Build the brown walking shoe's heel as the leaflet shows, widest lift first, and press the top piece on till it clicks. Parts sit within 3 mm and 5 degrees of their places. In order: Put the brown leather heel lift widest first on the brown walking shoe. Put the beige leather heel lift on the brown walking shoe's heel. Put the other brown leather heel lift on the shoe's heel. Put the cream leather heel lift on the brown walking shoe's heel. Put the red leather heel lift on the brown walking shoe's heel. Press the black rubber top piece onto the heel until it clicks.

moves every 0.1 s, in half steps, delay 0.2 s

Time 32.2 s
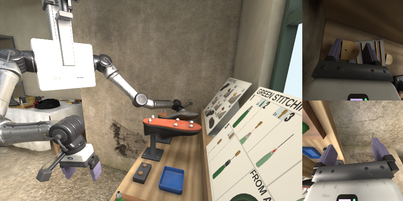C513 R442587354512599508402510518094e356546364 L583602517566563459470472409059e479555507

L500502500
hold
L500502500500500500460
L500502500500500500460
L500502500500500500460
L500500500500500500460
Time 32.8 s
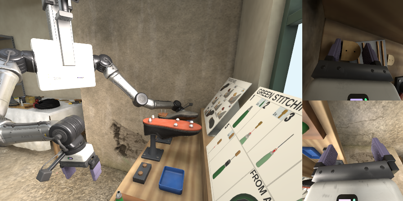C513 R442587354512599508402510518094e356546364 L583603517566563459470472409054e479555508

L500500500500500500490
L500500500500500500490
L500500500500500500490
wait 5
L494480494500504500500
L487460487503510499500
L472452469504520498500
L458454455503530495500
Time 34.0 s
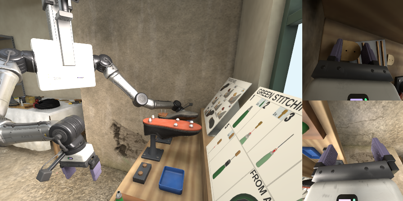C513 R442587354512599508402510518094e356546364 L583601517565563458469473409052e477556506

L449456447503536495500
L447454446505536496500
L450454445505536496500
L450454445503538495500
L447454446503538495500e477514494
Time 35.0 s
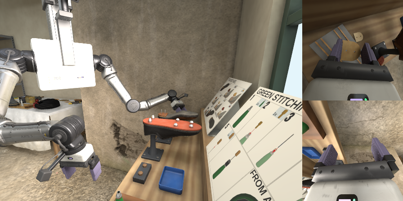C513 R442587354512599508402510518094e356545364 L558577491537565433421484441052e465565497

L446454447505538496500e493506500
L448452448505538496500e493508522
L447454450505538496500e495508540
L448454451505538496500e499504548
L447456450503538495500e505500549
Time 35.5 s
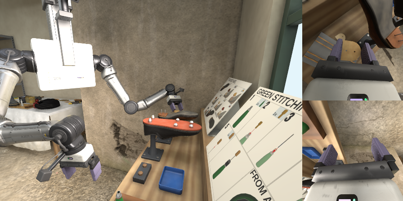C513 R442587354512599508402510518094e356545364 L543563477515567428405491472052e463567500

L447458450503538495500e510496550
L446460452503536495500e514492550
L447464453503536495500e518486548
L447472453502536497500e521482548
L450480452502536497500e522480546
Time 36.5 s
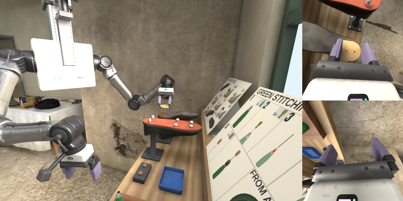C513 R442587354512599508402510518094e356545364 L519551455480572433404500528052e469562521

L498502499500502500500
hold
hold
hold
hold
hold
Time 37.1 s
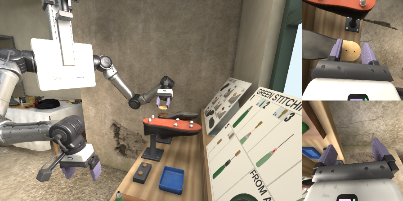C513 R442587354512599508402510518094e356546364 L517552454478572434405500531052e469561523

L500502500
L498506499e499496512
L498510499e501494520
L499512502e502494523
L499512502e503494521
L500512500e503494521
L500512500e504492519
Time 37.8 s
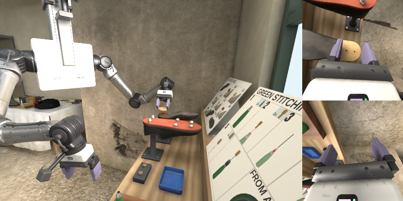C513 R442587354512599508402510518094e356546364 L517555454478572434405500531052e469560527

L500512500e502492518
L500510500e500494514
L500512500
L500512500
L500512500
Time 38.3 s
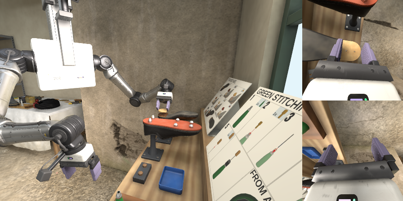C513 R442587354512599508402510518094e356545364 L517558454478572434405500531052e470559531

L500512500
L500512500
L500510500
L500510500
L500508500500500500510
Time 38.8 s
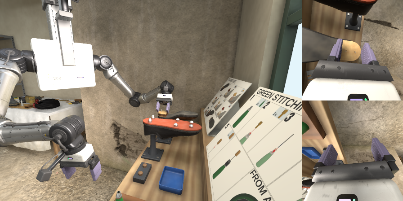C513 R442587354512599508402510518094e356545364 L517561454478572434405500531052e469559531

hold
hold
L500500500
hold
hold
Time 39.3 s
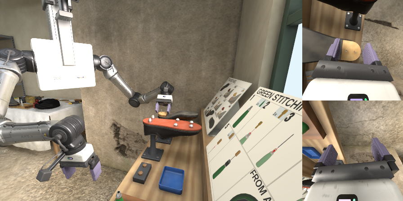C513 R442587354512599508402510518094e356545364 L517562454478572434405500531062e468560531

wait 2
L502478511500498500503
L506460523499494502500
L510472538499482504500
L509500547498470506500
L505522549497464508500
L504530551497464508500
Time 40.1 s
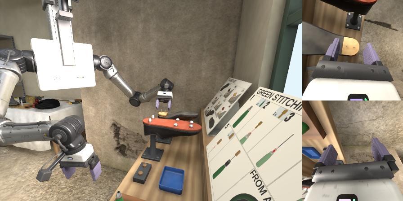C513 R442587354512599508402510518094e356545364 L519557459483571432403498523065e466559536

L507532550497462508500
L510532550497462505500
L509532552497462505500
L509534552497462505500
L509534552496462507500
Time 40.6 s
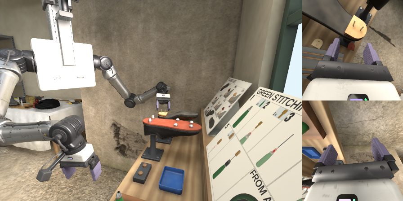C513 R442587354512599508402510518094e356545364 L521564473502569427401493490065e452565543

L510536553496462507500
L511536555496462507500
L511536555495462504500
L511538555495462504500
L511538555495462504500
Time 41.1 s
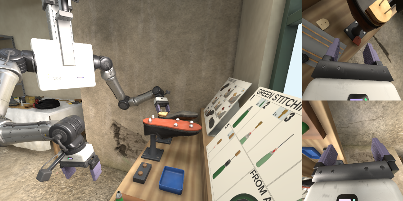C513 R442587354512599508402510518094e356545364 L523573487523566429410486458065e438570544

L513538557493462503500
L513540557493464503500
L513540557493464503500
L513538557493462503500
L513538557493462503500
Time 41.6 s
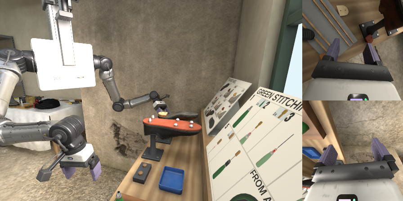C513 R442587354512599508402510518094e356545364 L526583501544564436430480432065e427574541

L511538555495464504500
L510534550495468504500
L510528543496472502500
L508520532497478501500
L504514519499486502500
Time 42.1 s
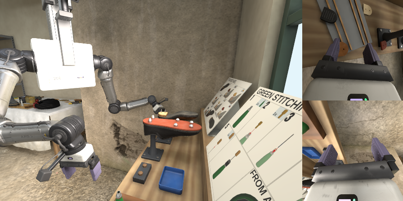C513 R442587354512599508402510518094e356545364 L529592515560562449454474415065e421576536

L501506510
L499502504500498500500
hold
hold
hold
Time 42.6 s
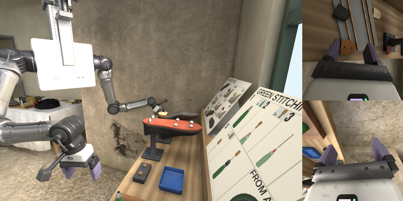C513 R442587354512599508402510518094e356545364 L530595519564562454462473411065e420577534

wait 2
L508514496
L512528493
L513534492499500502500
L511530495
L507522497
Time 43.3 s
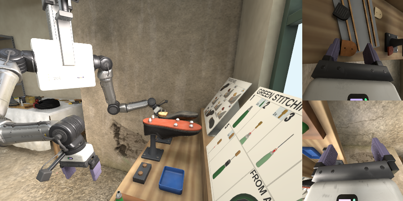C513 R442587354512599508402510518094e356545364 L532599518564562454462473412065e421577533

L504514498
hold
L500502500502500501500
hold
L500500500500500500460
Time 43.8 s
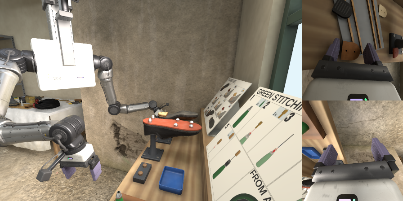C513 R442587354512599508402510518094e356545364 L533603517563562454462472412065e422577532

L500500500500500500460
L500502500500500500460
hold
L500500500500500500460
L500500500500500500490
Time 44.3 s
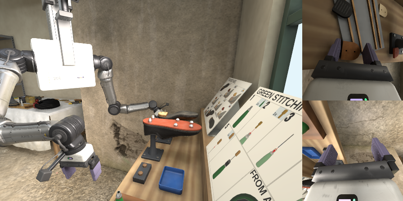C513 R442587354512599508402510518094e356545364 L533603517563562454462473411052e422577532

L500500500500500500490
L500500500500500500490
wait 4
L499480494500504500500
L498460484501510498500
L495448468504520498500
L492450454505530496500
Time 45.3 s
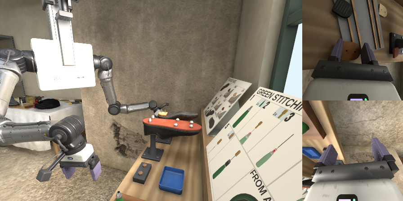C513 R442587354512599508402510518094e356545364 L533599516562562452460473413050e423577533

L489450445506536494500
L490450443504538493500
L489450445506538494500
L489450445505538496500e536484529
L489450445505538496500
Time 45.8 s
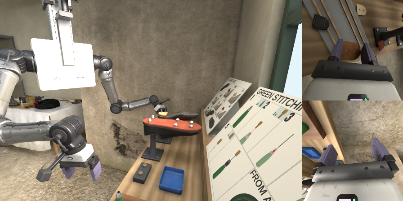C513 R442587354512599508402510518094e356545364 L530588504550563440437479425050e428575538

L488450446505538496500
L488450446506538494500
L489452445504538493500
L488452446505538496500
L488450446505536496500
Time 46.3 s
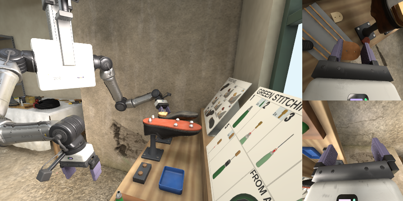C513 R442587354512599508402510518094e356545364 L527575490531565430415486450050e439570543

L490450447506536494500
L490452447506538494500
L487452448505538496500
L487452448505536496500
L487456448505536496500
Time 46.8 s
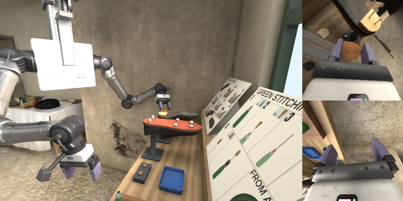C513 R442587354512599508402510518094e356545364 L524562476510567427402492480050e454564542

L488460446504538493500
L488464446504538493500
L487472448503536495500
L486490452502532497500
L485504458501528496500
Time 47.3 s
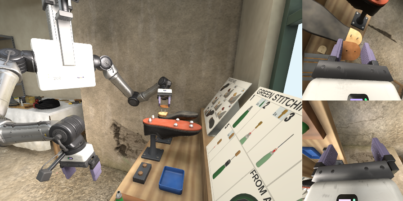C513 R442587354512599508402510518094e356545364 L521552462489571430401497513050e469557536

L487510469501520496500
L492510480499512497500
L497506491
hold
hold
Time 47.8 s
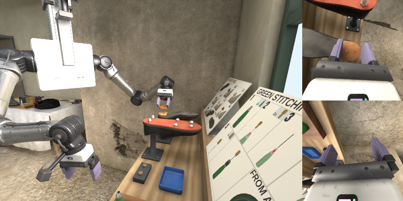C513 R442587354512599508402510518094e356545364 L518553454478572434405500531050e472556532

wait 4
L500502500
L500506500
L499510502
L499512502
L500510500
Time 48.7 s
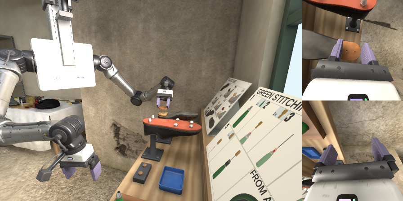C513 R442587354512599508402510518094e356545364 L518554454478572434405500531050e472557532

L501510498
L500510500
L500512500
L500510500
L500510500502502501500
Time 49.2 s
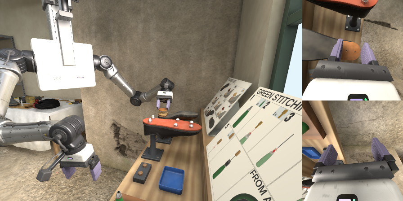C513 R442587354512599508402510518094e356545364 L518556454478572434405500531050e471558532

L500510500
L500512500
L499512502
L499512502
L500508500500500500510
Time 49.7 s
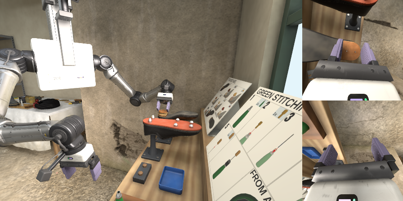C513 R442587354512599508402510518094e356545364 L518559454478572434405499532050e470558532

hold
hold
hold
hold
hold
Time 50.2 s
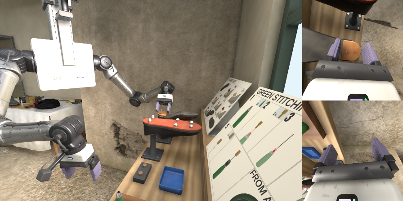C513 R442587354512599508402510518094e356545364 L518561454478572434405499532060e470558532

L503478509500498500506
L514460522500496500500
L540462544501486498500
L564484559501474498500
L575518557501466498500
L575548543500464500500
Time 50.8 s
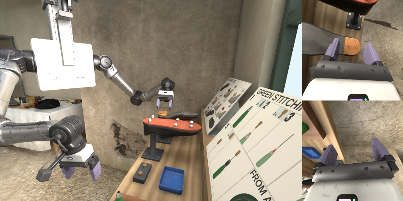C513 R442587354512599508402510518094e356545364 L523554460483572433403500525066e472555536

L573572527500462500500
L571584516501462498500
L570590511501462498500
L569594505501464498500
L567596504501464498500
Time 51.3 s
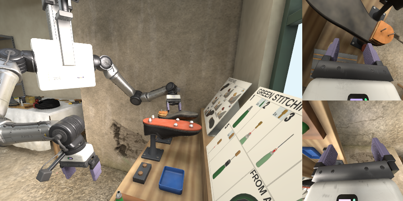C513 R442587354512599508402510518094e356545364 L542569469505573431400500493066e469558535

L564594502503464499500
L555584501503468499500
L546572500502472497500
L533552501502480497500
L522534500501486498500
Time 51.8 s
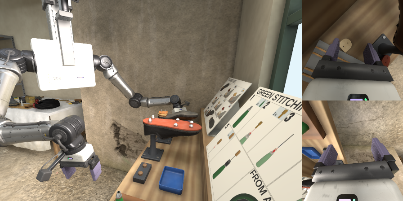C513 R442587354512599508402510518094e356545364 L558592470525573436407500464066e469561525

L510516499
L503506499
hold
hold
hold
